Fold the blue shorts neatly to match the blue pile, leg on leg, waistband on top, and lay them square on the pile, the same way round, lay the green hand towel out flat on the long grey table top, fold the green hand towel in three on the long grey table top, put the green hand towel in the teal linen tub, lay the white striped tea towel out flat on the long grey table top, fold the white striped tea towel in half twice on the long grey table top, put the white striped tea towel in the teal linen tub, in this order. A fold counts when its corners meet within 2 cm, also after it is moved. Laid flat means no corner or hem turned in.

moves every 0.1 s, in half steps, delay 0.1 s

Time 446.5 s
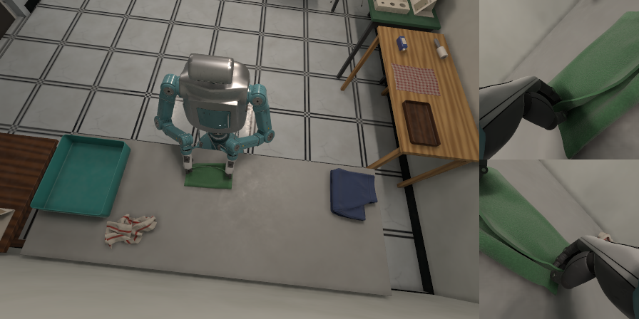C567 R443843379501600504494504400004t516540622i521557623m504561624e396821449 L504843373500600505506495600003t516459621i521442623m504440623e563821431

R499502494t501508497i499495498m500497499 L499502494498500500500t500495498m500502500
Rt501509497i499494498m500497499 Lt500494498
Li499505499
hold
Rt501509497m500498500 Lm500502500
Lt501493498i500505499
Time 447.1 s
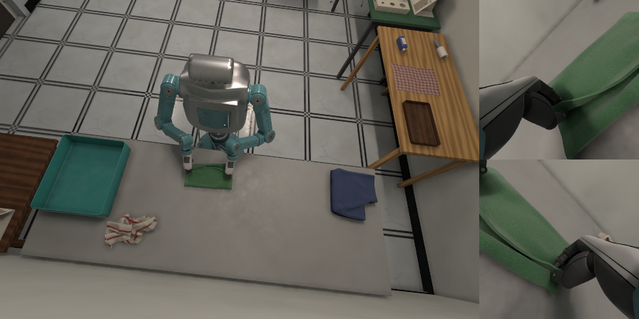C567 R443843378501600503494503400002t516540622i521556624m504557623e396821449 L504843372500600503506497600002t516459622i521443623m504441623e564821431

Rt501510497i500493498 Lt501492498
Li500506498m500502499
Lt501491497m500503499
Rt501511496i500492497m500498499
hold
hold
Rm500498500
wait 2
R500498500498500500500m500498499 L500498500498500500500
R500496500496500500500 L500494500496500500500
R500492500492500501500 L500492502494502501500
R500490502490500501500 L500490502490502501500
